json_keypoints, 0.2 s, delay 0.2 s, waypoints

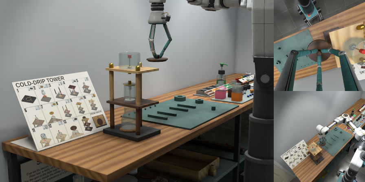R 503 -91 350, 0 0 -100, 88 47 0, 14, tips 0 -13 198, 10 7 199, -13 7 199. Base. Camera -185 1524 518, 43 -88 -19, -90 -44 0
{"arm": {"points": [502.8, -90.4, 469.7, 487.5, -98.7, 349.7, 517.6, -82.7, 349.6], "thumb": [0.0, -12.9, 198.5], "index": [10.3, 6.8, 199.3], "middle": [-13.2, 7.5, 199.1]}, "base": [0.0, 0.0, 0.000]}

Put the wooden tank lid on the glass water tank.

{"arm": {"points": [543.3, -16.6, 530.8, 533.6, -20.1, 410.8, 551.3, -10.7, 410.7], "thumb": [0.0, 1.5, 193.6], "index": [-10.3, -3.0, 190.3], "middle": [7.9, -4.5, 190.1]}, "base": [0.0, 0.4, 0.000]}
